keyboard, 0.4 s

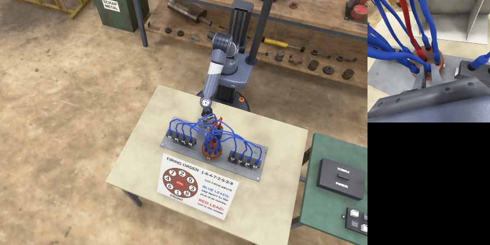R 114 1397 678, 9 71 -70, -99 0 -13, 15. Base. Camera 1529, -3 87 49, 100 3 0

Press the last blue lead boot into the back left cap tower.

> f1 x15
